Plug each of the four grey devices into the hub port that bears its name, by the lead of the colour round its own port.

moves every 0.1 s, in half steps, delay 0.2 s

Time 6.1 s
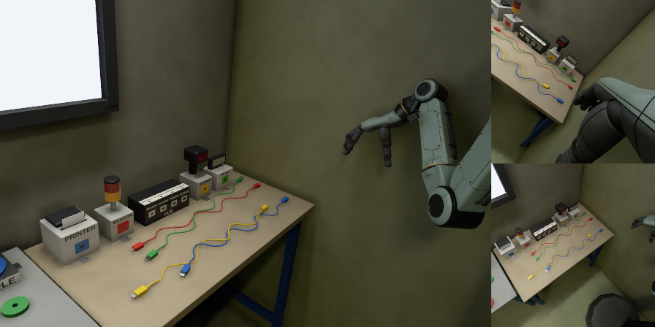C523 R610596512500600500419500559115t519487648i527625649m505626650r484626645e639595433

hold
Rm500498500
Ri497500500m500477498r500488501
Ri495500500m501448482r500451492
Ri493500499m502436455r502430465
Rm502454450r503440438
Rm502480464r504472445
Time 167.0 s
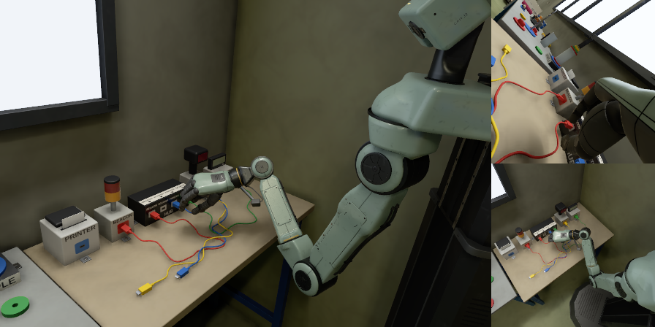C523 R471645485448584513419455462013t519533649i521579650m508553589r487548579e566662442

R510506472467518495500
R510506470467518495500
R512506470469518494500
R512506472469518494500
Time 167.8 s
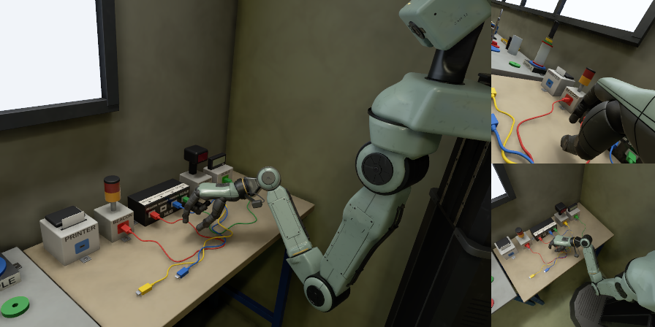C523 R476648471455588483411456510013t519533649i521579650m508553590r487548579e572665432

R512510470469518494500
R512512472469518494500
R512516472469518494500
R512518472469518494500
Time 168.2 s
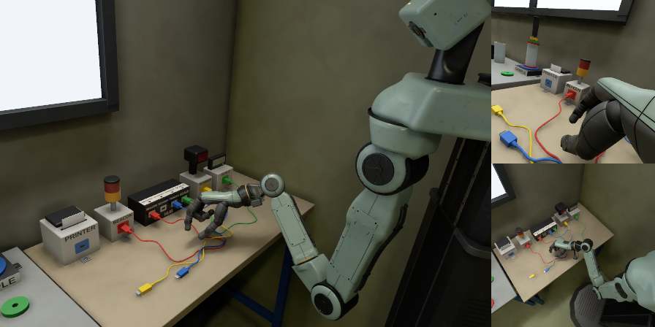C523 R479649464456584468412466533013t519533649i521579650m508553590r487548579e577666427

R514520470469518492500
R514524470469518492500
R514526470469518494500
R512526472469518494500
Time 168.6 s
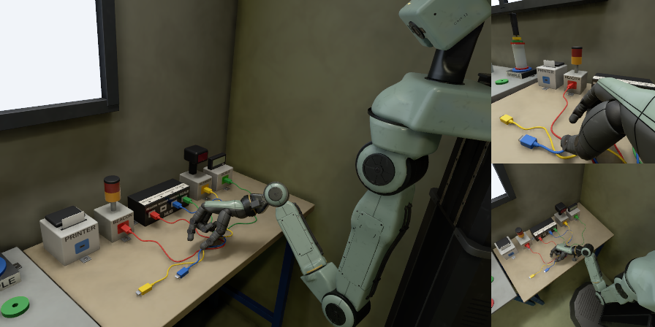C523 R482653457454577455417481552013t519533649i521579650m508553590r487548579e583667420

R511522476475514495500
R508516483483510496500
R505508491492506497500
R502502498
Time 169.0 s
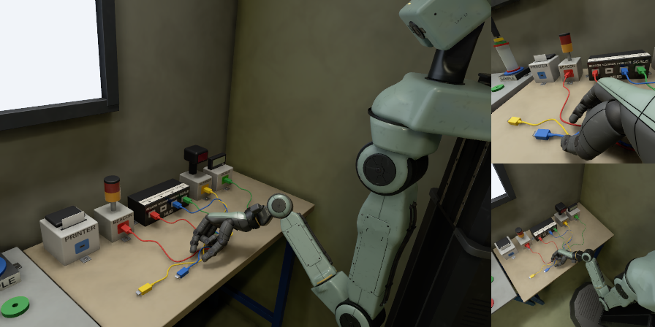C523 R484658451451568445423496564013t519533649i521579650m508553590r487548579e590667413

hold
hold
R488502486500498500500
R473506469498496500500
R468508460500494500500
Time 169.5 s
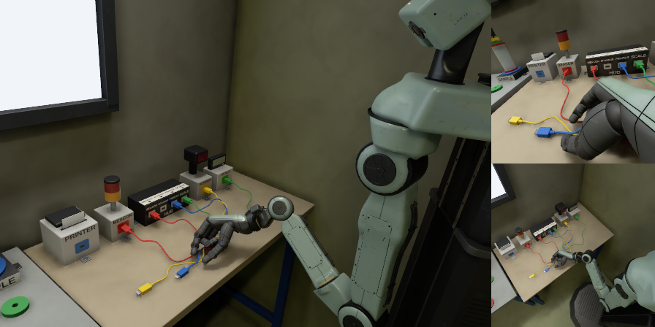C523 R485659450451567445424498566013t519533649i521579650m508553590r487548579e591666412

R468508460500496500500
R475510469
R483512478500498502500t500502500i500497500
R492512489t500505500i500494500
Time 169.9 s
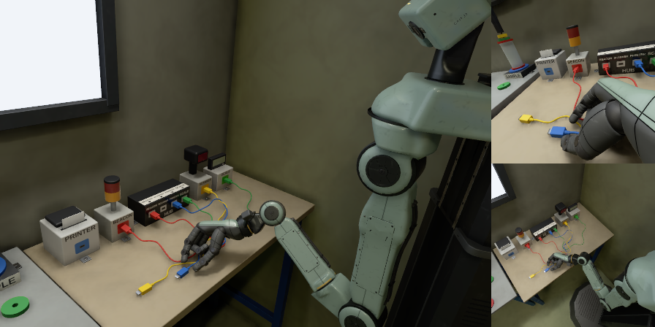C523 R478660442453567443422499563013t519534649i521579650m508553590r487548579e592666413

Rt500505500
R500504500t499505500i501494500
Rt499505500i501494500
R500504502t498500500i500498500
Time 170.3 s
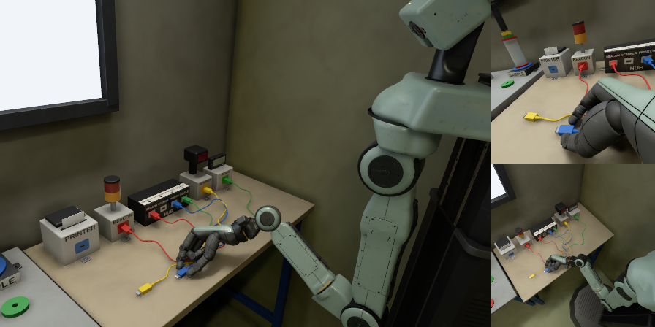C523 R476662439453567442422498562007t521537649i521574650m508553590r487548579e593666413

Rt499508498i501491498m500500499r500500499
R500500500t499516495i502484494m500499496r500500496
R500496500t500521493i504479492
R500488500t500518495i503483494m500500496r500500496
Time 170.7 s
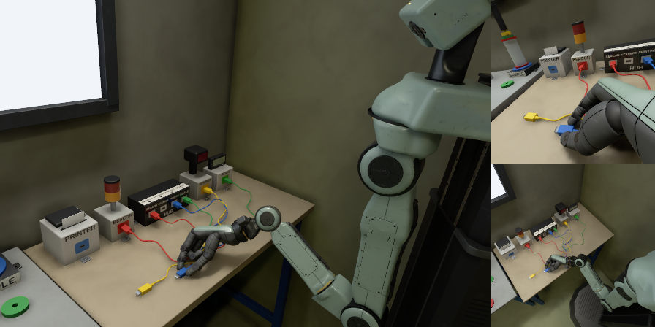C523 R476662439453567442422498562005t522538649i521572651m508553589r487548579e593666413

R500480500t500512497i502489497m500500496r500500497
R500476500t500510497i501491497m500500496r500500497
R500478500m500500496r500501497
R500486500m500500496r500501497
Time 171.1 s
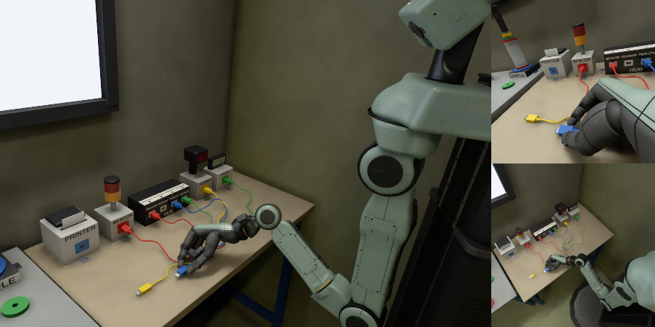C523 R476660439453567442422498562003t520539649i522571651m508552584r487549574e592667414

Rm500500496r500501497
hold
Rm500501497r500501497
R498500500500502500500
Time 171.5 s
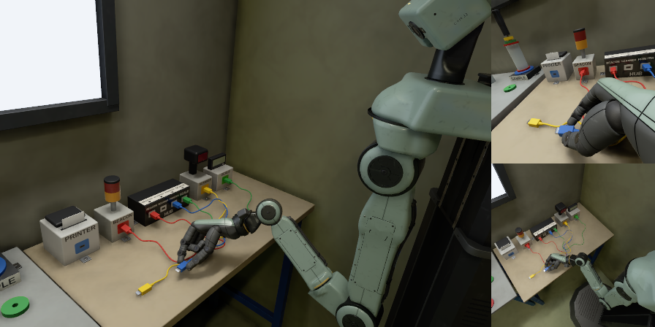C523 R476657439453567443422498562004t520539649i521571650m508552579r487550570e590667415

R490494497498510500500
R481490495498518500500
R471488492500526500500
R464484491500532500500
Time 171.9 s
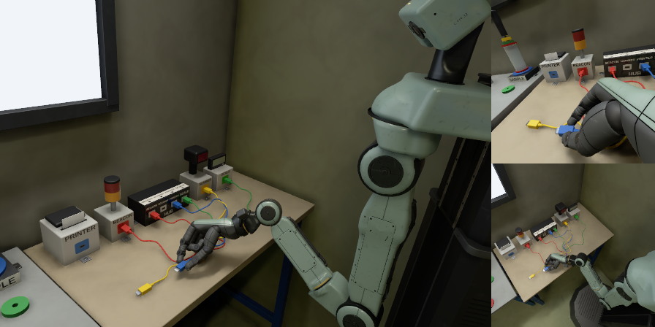C523 R475656439451566444424499565004t519539649i521571650m508554576r487551568e590667415

R462482489500534500500t501511497i502489497m500501499r500501500
R462482489500534500500t501513497i502487496
R460484490500532502500t501515496i502485495
R460486490498532502500t501516495i502484494
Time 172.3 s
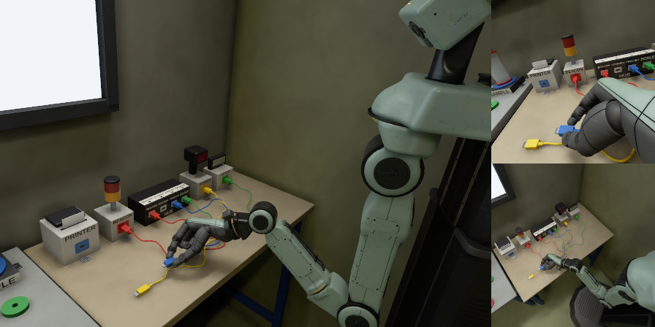C523 R467653438440566456440499580004t519539649i522571650m508554576r487551568e589667417

R458490488498534500500t502518495i503482494
R456492488500534500500t502520494i503480493
R456496488500534500500
R454498488500534500500
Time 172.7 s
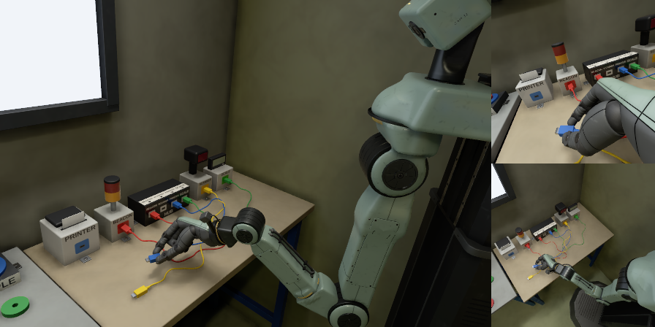C523 R457650436430566472463500593004t519539649i521571650m508555575r486552568e581667419

R454498488500534500500
R452498487498534500500
R452500487498532500500
R452500489500532500500
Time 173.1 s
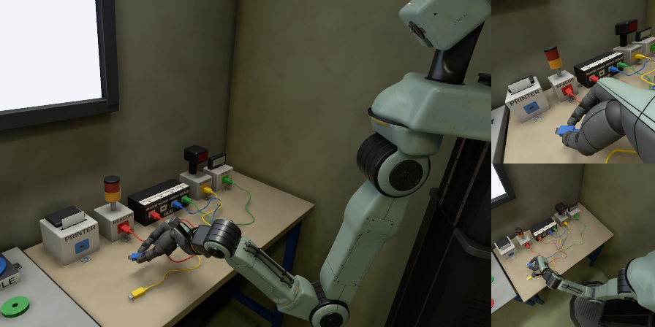C523 R447649434425565492489500599004t519540649i521571651m508554575r486552568e566665416

R452498489500534500500
R452498487500534500500t503517495i503482494
R452498487500532500500t503519494i503480493
R452498487498532500500t502514496i502485495
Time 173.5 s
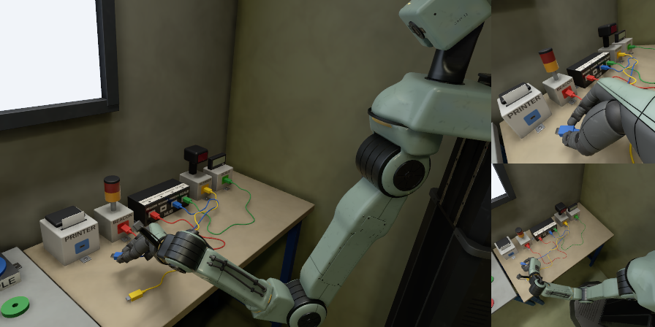C523 R436649432425565511515500599004t519540649i521571651m508554575r486552568e549660411

R452498487498534500500t502512497i502487496
R452500489498534500500t502510497i502489496
R455502496498530500500
R460506506500526500500
